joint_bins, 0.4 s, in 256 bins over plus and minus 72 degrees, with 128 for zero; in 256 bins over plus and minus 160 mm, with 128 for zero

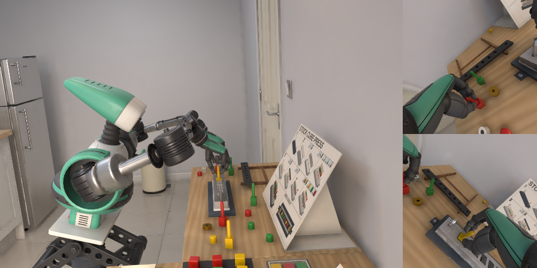R joints 129 16 -92 107 74 -81 84, 481 97 89, 2 2 -100, 98 19 2, 17, tips 15 30 125, 24 61 126, 7 62 126, -10 42 60, -21 41 55. L joints 126 94 -94 128 79 -72 33, 481 335 60, 1 0 -100, -100 6 -1, 1, tips 15 -36 125, 23 -54 125, 6 -52 125, -10 -40 60, -22 -40 54. Torso joints 131. Base. Camera 468 -1352 544, -3 98 -21, 100 1 -7

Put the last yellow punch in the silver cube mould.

133 141 130 135 134 127 123 84 128 128 127 128 130 128 128 130 128 128 127 130 128 128 129 131 125 131 128 132 122 130 0 128 128 128 128 128 128 128 127 129 128 127 127 128 128 127 128 128 128 128
